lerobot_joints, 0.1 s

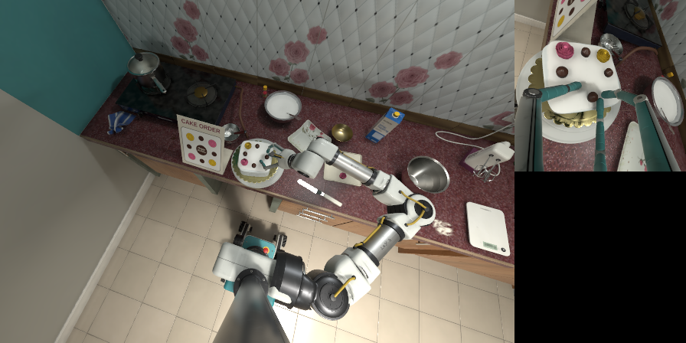R joints 94 40 -82 118 -104 58 -74, 513 91 148, 36 57 -74, 89 -44 10, 32, tips 0 -49 199, 8 4 199, -8 4 199. Torso joints 279. Base. Camera 115 11 958, 34 12 -93, 32 -95 0
{"j1.pos": 93.9, "j2.pos": 40.0, "j3.pos": -82.1, "j4.pos": 118.3, "j5.pos": -104.4, "j6.pos": 57.6, "j7.pos": -73.7, "grip.pos": 18, "thumb_x.pos": 0.0, "thumb_y.pos": -48.8, "thumb_z.pos": 199.1, "index_x.pos": 7.7, "index_y.pos": 4.5, "index_z.pos": 199.4, "middle_x.pos": -7.7, "middle_y.pos": 4.1, "middle_z.pos": 199.4, "t1.pos": 279.3, "forward.pos": 0.0, "left.pos": 0.0, "turn_left.pos": 0.0}

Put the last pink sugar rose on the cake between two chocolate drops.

{"j1.pos": 93.9, "j2.pos": 40.0, "j3.pos": -82.1, "j4.pos": 118.3, "j5.pos": -104.4, "j6.pos": 57.6, "j7.pos": -73.7, "grip.pos": 18, "thumb_x.pos": 0.0, "thumb_y.pos": -48.2, "thumb_z.pos": 199.2, "index_x.pos": 7.7, "index_y.pos": 4.6, "index_z.pos": 199.4, "middle_x.pos": -7.0, "middle_y.pos": 4.0, "middle_z.pos": 199.2, "t1.pos": 279.3, "forward.pos": 0.2, "left.pos": -0.1, "turn_left.pos": 0.0}
